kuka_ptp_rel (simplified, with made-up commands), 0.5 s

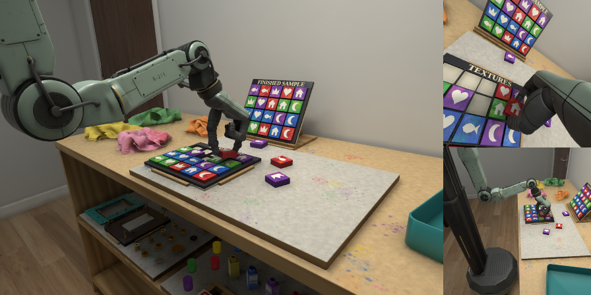R joints -1 0 106 -12 -81 17, 538 -17 78, -18 -1 -98, 94 -31 -17, 25, tips 20 26 148, 19 86 150, 8 53 80, -14 50 72. Torso joints 798. Base. Camera -26 -542 348, 68 65 -33, 68 -73 -5

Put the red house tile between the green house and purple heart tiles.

PTP_REL {A1 -7.73, A2 1.46, A3 -1.72, A4 2.93, A5 -0.80, A6 -7.61}
GRIP(9.4)
